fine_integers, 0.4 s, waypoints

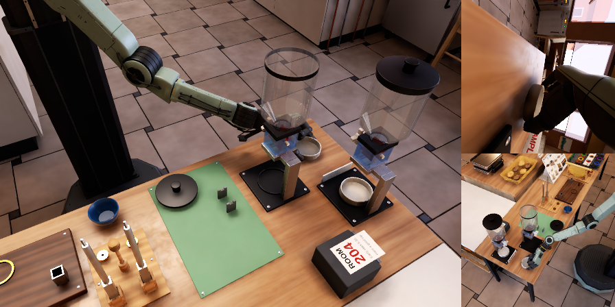R 619 576 16, 74 36 -58, -44 90 0, 59, tips 19 3 149, 19 110 151, 8 52 83, -13 48 74. Camera 1192 -102 878, -58 37 -73, 54 84 0
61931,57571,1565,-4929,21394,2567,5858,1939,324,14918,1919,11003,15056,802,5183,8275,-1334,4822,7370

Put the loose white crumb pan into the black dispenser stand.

61953,56891,3427,-4926,21394,2570,4411,1945,1409,15018,1951,9948,15151,803,5198,7720,-1338,5007,6867
